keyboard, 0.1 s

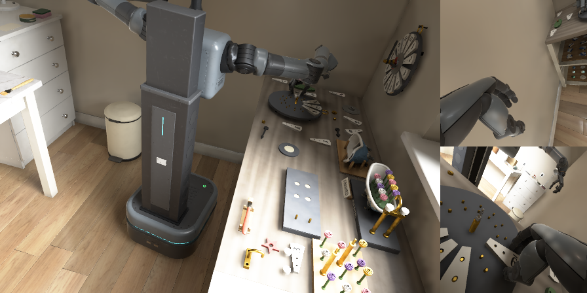R 539 721 1539, -1 100 4, -98 -2 22, 37, tips 16 20 124, 26 73 125, 6 74 125, -14 43 56. L -194 578 1818, 0 100 1, -78 1 -62, 40, tips 17 -18 124, 26 -75 125, 6 -75 125, -13 -40 67. Base. Camera 1530, 9 60 80, 99 -15 0

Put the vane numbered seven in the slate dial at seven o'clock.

R> a1 r8 w6 e2 x1 thumb 0 -1 0 index 0 1 0
